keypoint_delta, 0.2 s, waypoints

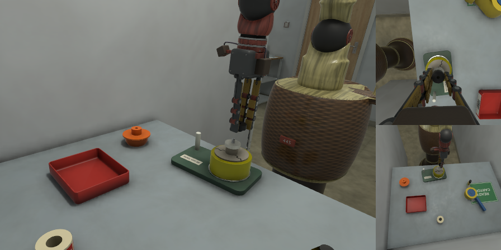R 146 231 613, -1 100 0, -69 -1 -72, 33. Base. Camera 396, 2 37 93, 100 -6 0

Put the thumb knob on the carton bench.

R530499473498500490502501514 B500500500
